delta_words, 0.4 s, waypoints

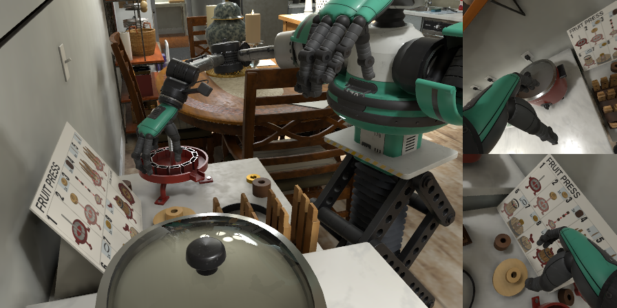R -179 406 848, 5 100 -4, -72 0 -69, 72, tips 15 3 124, 24 88 126, 6 92 125, -10 40 67, -21 39 60. L 141 137 536, 0 100 0, 87 0 49, 96, tips 15 12 123, 21 -106 124, 4 -106 125, -13 -107 122, -28 -104 102. Base. Camera 591, -1 42 91, 100 3 0

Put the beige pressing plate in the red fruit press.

R right 14 down 101 away 5 tipnear 5 cw 18 tipright 3 close 17t500510500i499496500m500493500r500500500l500500500 L right 0 B500500500
